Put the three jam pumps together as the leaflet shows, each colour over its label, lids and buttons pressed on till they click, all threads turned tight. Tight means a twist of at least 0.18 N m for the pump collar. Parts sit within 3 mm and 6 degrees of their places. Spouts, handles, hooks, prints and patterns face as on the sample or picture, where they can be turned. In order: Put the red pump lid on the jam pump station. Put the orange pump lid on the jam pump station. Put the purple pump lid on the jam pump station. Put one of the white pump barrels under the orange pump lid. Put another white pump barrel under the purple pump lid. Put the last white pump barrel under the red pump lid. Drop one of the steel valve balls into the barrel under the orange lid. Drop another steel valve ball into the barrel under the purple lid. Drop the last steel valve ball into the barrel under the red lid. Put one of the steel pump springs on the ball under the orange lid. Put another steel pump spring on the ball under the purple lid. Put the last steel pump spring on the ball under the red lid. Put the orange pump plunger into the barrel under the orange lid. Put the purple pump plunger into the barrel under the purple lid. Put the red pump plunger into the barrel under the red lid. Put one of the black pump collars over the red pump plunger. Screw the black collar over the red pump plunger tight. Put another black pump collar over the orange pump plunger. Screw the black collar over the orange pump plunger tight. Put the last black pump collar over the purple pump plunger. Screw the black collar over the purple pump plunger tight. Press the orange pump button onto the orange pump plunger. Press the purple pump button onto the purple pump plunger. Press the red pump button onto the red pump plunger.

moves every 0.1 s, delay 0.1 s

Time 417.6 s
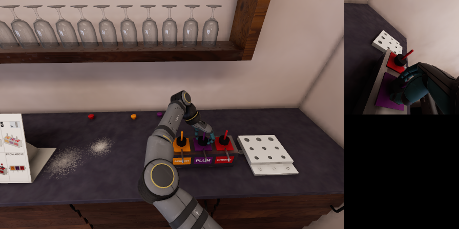C538 R535630371501600500592499461038t512514604i518563605m504565605e492592303

R500500499500500500500t500499500i500502500m500502500
Rt500498500i500502500m500502500
Rt500494500i500506500m500506500
Rt500492500i499510500m500507500
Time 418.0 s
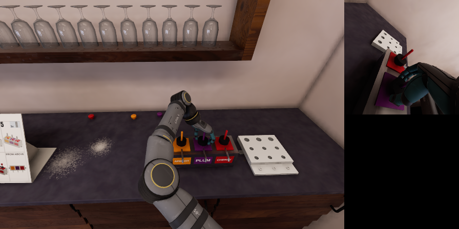C538 R535630371501600500592499461043t512511604i519566605m504567606e492592302

Rt501495500i499507500m499505500
Ri499503500
Rm499500500
hold
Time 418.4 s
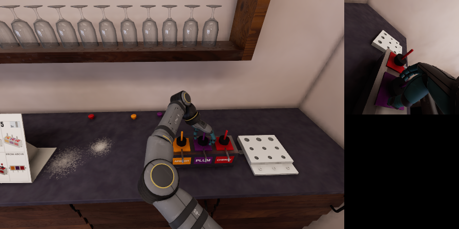C538 R535630371501600500592499461054t513506604i518573605m503573606e492592302

hold
hold
Rt500501500
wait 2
R501493500
R501485500
R501474500
R501467500
R502465500
